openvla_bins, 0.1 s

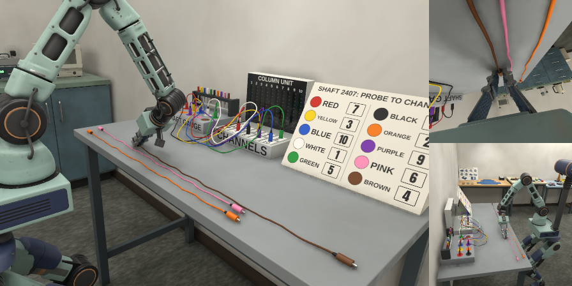R -273 -7 1158, -52 40 75, -75 20 -63, 13. Base. Camera 402, 3 -94 -33

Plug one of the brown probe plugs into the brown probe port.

129 124 127 128 128 128 0 128 128 128
